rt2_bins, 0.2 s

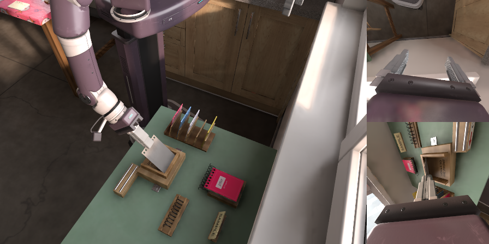R 352 -427 116, 68 18 -71, -69 -18 -70, 1. L 408 309 272, 0 0 -100, 0 100 0, 94. Base. Camera 723 -688 796, -40 46 -79, 75 66 0

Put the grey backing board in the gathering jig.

0 129 128 125 128 128 128 255 128 128 128 128 128 128 0 128 128 128
